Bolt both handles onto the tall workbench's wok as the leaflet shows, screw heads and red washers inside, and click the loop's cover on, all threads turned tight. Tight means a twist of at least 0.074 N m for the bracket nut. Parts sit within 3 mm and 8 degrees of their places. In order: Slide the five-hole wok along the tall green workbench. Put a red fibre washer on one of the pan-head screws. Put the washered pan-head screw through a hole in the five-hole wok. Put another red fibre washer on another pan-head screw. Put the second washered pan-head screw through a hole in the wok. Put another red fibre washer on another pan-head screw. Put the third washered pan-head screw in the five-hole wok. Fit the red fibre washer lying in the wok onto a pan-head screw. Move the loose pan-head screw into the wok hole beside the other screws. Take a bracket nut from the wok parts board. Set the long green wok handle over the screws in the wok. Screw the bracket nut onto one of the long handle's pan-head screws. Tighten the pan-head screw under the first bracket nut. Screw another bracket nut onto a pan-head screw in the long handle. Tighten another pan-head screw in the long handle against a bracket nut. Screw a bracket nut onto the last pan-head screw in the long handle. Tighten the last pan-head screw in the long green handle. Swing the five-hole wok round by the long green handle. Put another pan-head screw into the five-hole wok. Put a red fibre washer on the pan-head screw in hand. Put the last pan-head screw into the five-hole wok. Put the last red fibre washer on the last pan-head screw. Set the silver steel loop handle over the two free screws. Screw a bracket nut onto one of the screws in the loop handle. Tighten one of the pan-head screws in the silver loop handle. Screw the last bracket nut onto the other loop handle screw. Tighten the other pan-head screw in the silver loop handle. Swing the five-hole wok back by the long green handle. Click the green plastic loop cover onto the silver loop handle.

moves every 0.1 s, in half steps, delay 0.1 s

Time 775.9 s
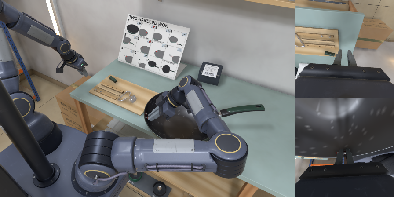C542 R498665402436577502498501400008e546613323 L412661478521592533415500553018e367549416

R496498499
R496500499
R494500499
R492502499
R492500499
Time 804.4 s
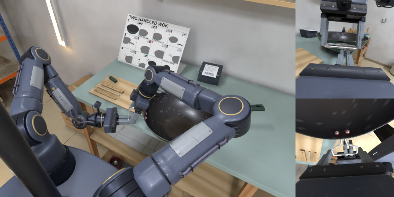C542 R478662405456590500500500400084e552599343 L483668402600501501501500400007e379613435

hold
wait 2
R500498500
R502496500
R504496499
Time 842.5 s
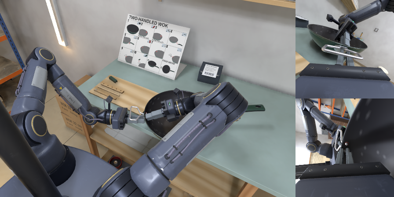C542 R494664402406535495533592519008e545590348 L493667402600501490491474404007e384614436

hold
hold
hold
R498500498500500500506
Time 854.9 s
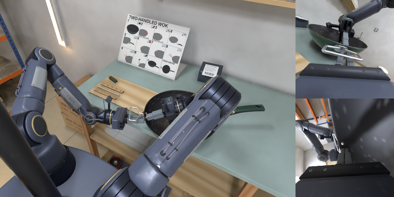C542 R495664402406535495535593487001e541588350 L492667402600501490491474404007e384614436

R493500497500500500512
hold
hold
hold
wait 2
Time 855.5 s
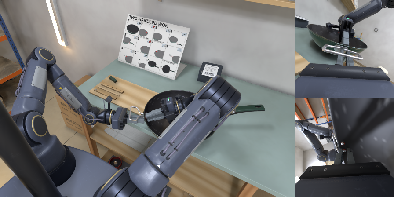C542 R494665402406535495535593487013e541588350 L493667401600501490491474404007e384614436

R500498500508498501500
R502498500545484502500
R504498497586468503500
R504498497611458505500e534526476
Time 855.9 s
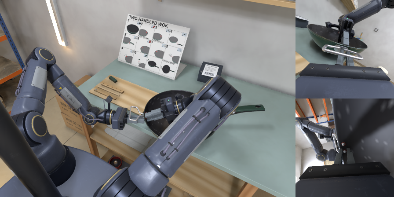C542 R494664402406535495535594499013e542589349 L493667402600501490491474404007e384614436

R502498498615456506500
R500498498611458505500
R500498498614458504500
R500498498613458504500
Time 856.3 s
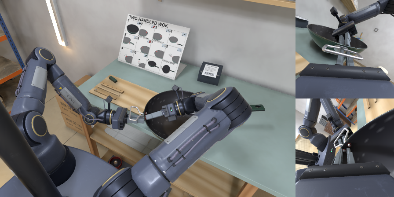C542 R495664402406535494520564574013e549594344 L493667401600501490491474404007e384614436

R500500498615458506500e532542476
R500500498613458506500
R500500498613458506500
R500498498613456504500
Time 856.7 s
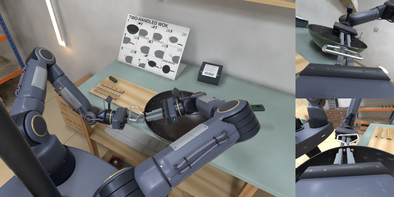C542 R495664402406535495492491599013e555601339 L493667401600501490491474404007e384614436

R500498498613458504500e524550477
R500498498611458505500
R497500496611458506496
R498498498615456506500
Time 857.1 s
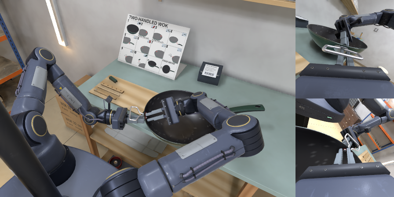C542 R495664402406535495469424557013e560610335 L493667401600501490491474404007e384614436

R500498498605462506500
R500498498569474502500
R500500498529490501500
R498500498
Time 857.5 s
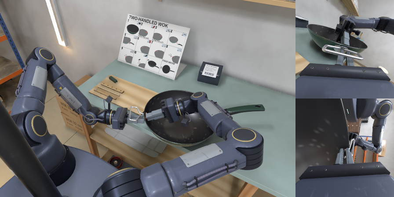C542 R495664402406535495466407488008e562619331 L493667401600501490491474404007e384614436

hold
hold
hold
hold
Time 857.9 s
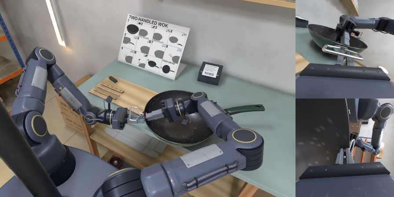C542 R495664402406534495467407485008e562620331 L493667401600501490491474404007e384614436

hold
R496500499
hold
hold
R496500499
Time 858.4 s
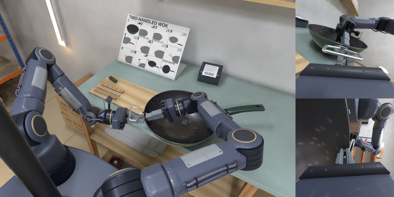C542 R495664402406535495467407485008e562619331 L493667401600501490491474404007e384614436

hold
R496500499500500500497
hold
hold
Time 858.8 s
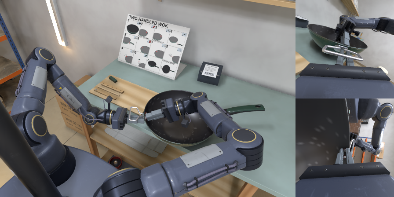C542 R495664402406534495467407485008e562620331 L493667401600501490491474404007e384614436

R495500497
hold
hold
R491500497492502499500
R491500497455516498500e496488509
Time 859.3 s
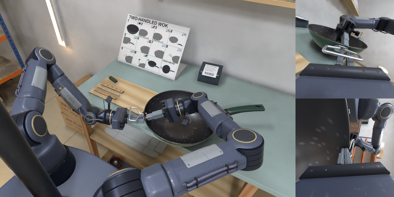C542 R495664402406535495466407485001e562619331 L492667401600501490491474404007e384614436

R492500499414532497500
R491500497393540495500
R491500497387540494500
R491500497386542496500
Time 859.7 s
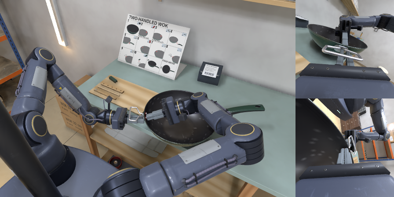C542 R495664402406535495466413537001e561613333 L492667401600501490491474404007e384614436

R492500499387542496500
R491500497387542496500
R491498497383542495500e474460525
R493500497383542495500
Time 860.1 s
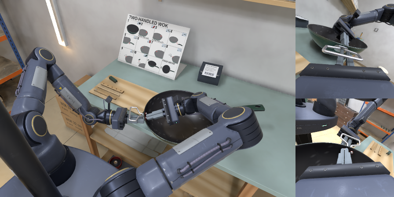C542 R495664402406535495484470594001e556603338 L492667401600501490491474404007e384614436

R493500497385542494500
R493500497387542496500
R491498497387542496500
R492500499387542494500
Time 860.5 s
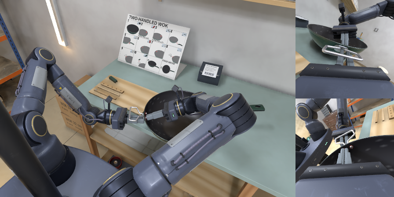C542 R495664402406535495513548587001e550595343 L492667401600501490491474404007e384614436

R494500499385542494500
R494500499385544494500e472480523
R494500499393540495500
R493498497431526498500
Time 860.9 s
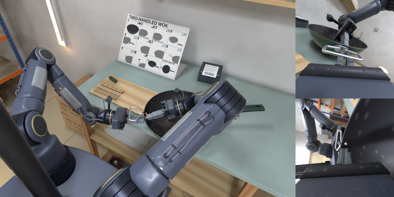C542 R495664402407535495534592520001e544590348 L492667401600501490491474404007e384614436

R493498497469512499500
R493500497
hold
R494500499500500500513
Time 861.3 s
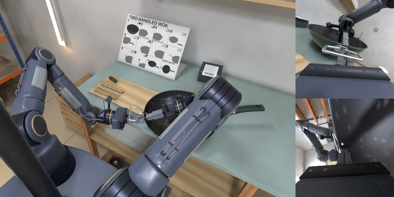C542 R495664402406535495535593487001e542588349 L492667402600501490491474404007e384614436

hold
hold
hold
hold
hold
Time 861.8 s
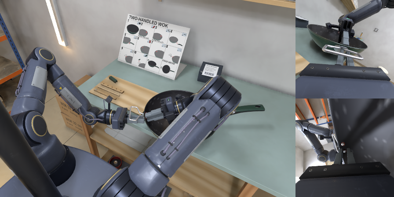C542 R494664402406535495535593487014e542588350 L493667401600501490491474404007e384614436

R500498498508496501500
R502498498545482502500
R504498497586468503500
R504498497609460505500
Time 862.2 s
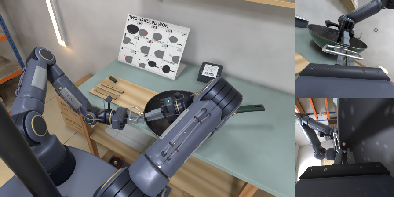C542 R494664402407535494535593509014e542589349 L493667402600501490491474404007e384614436

R502498498613458504500
R500498498613458504500
R500498498615456506500e534536474
R500500498613458506500
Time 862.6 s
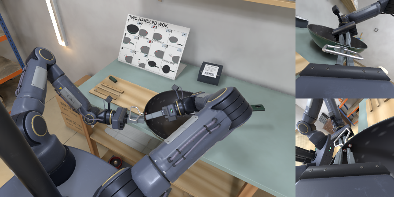C542 R495664402407535495517557580014e548593344 L493667402600501490491474404007e384614436

R500500498613458506500
R500498498614458504500
R500498498611458505500
R500498498611458505500
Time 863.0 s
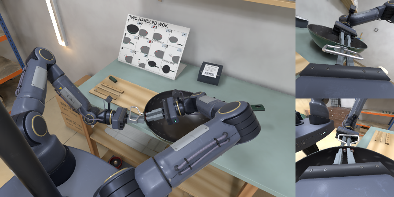C542 R495664402407535495488481597014e554601339 L493667401600501490491474404007e384614436

R500500498611458505500e525552479
R498500498613458506500
R500498498613458506495
R500498498613458504500
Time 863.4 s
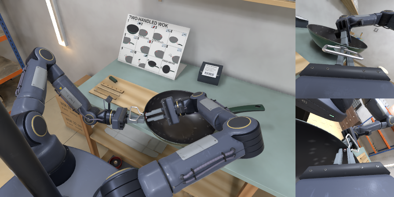C542 R495664402406535495467419548014e559610335 L493667401600501490491474404007e384614436

R500498498606460503500
R498500498570474504500
R498500498
hold
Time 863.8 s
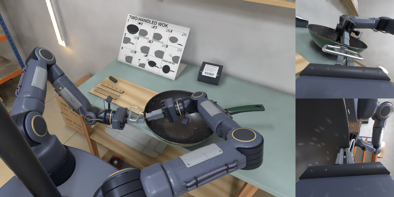C542 R495664402406534495467407485008e562619332 L493667401600501490491474404007e384614436

hold
hold
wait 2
R494500499
R489502498 L506496499
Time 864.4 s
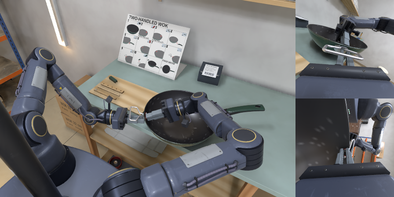C542 R495664402406534495467407486008e562619331 L493667401600501490491474404007e384614436

R485504497 L510494498
hold
R487502496500498500497
hold
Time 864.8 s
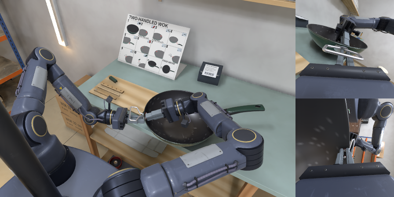C542 R495664402406534495466407486008e562619331 L493667401600501490491474404007e384614436

hold
hold
R483504497
hold
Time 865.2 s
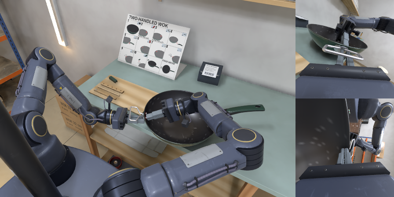C542 R495664402406535495466407485001e562619331 L493667401600501490491474404007e384614436

hold
hold
R498498498500500500500 L498498498500500500500
hold
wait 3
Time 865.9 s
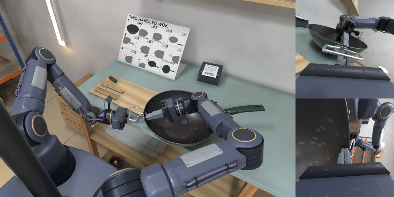C542 R495664402406535495466407486001e562619332 L493667401600501490491474404007e384614436

R500500498500500500513 L500498498
L502498498502500498500
R498498498
hold
R497498496
hold
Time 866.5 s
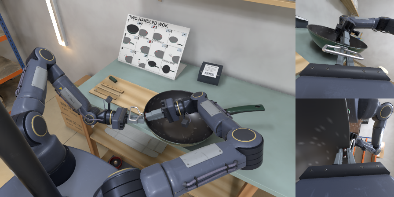C542 R495664402406535495466407486014e562619332 L493667401600501490491475404007e384615436

R500498498500500500495
hold
hold
hold
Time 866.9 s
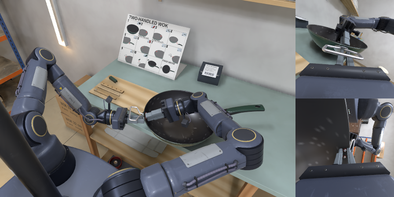C542 R495664402406535495466407486012e562619331 L493667401600501490491475404007e384615436

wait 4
R498500498
R495500497
R491502497 L506498499
R487502498 L510496498
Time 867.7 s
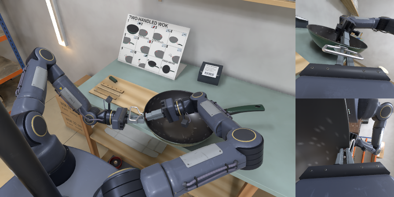C542 R494664402406535495466407486008e562619331 L493667401600501490491475404007e384615436

R487502498
L510494498
hold
hold
R487502496500498500497
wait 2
R487502496500500500504
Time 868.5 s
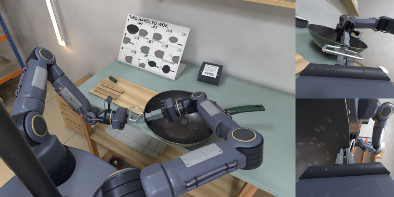C542 R494664402406535495466407486008e562619332 L493667401600501490491474404007e384614436

hold
R485504497
R483502497475508498500
R483502497457514498500
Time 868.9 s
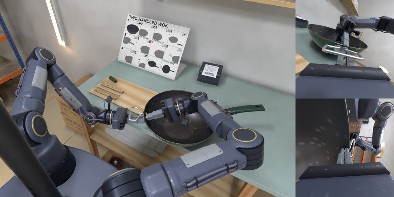C542 R495664402406535496466407487002e562619331 L493667401600501490491474404007e384614436

R483502497467510500500
hold
R483504497498500500500
hold
